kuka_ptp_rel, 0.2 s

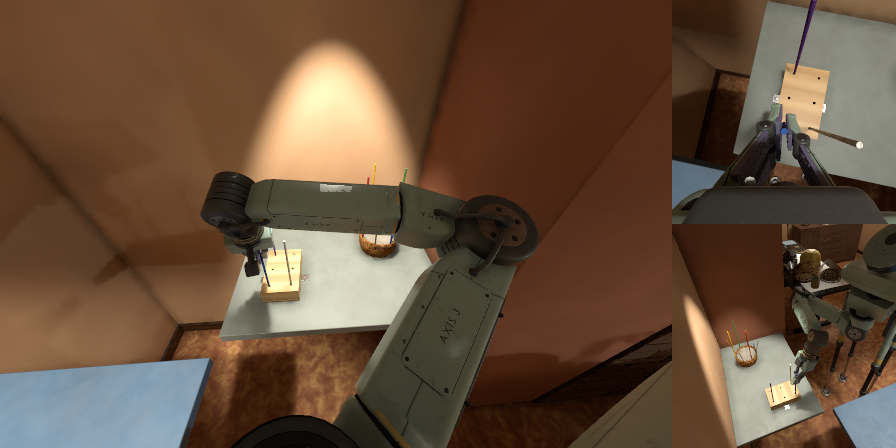R joints 72 107 -72 132 -91 83 -107, 667 -24 175, 45 -6 -89, -15 -99 -1, 4. Torso joints 615. Base. Head -24 38. Camera 235 -35 576, 72 -32 -62, -41 -91 0

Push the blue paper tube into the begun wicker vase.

GRIP(0.0)
